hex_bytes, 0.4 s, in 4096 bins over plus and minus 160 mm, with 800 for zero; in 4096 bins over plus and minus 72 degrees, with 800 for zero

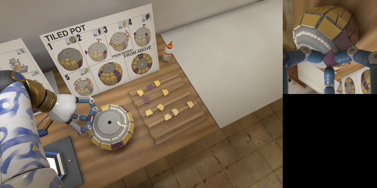R -146 566 153, 54 84 -7, -27 25 93, 22, tips 0 -20 132, 16 9 133, -17 9 132. Base. Camera 713, 5 91 40, 100 -5 0

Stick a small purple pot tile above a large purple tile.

7FD8018058017FB805F36800800800800800800800800800800800800
